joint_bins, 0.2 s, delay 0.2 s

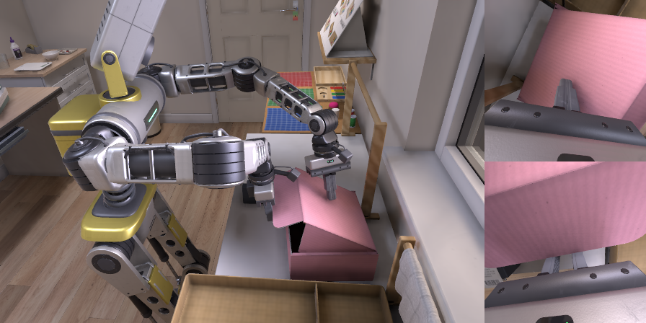R joints 104 21 -121 109 -94 61 86, 409 -61 146, 15 1 -99, 3 -100 0, 21. L joints 95 4 -112 55 112 -59 -30, 579 -24 179, 14 -26 -95, -96 -26 -7, 0. Torso joints 434. Base. Camera 418 -803 810, -9 83 -55, 100 6 -6

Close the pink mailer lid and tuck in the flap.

127 127 126 125 128 126 126 49 128 128 128 128 128 128 128 11 128 128 128 128
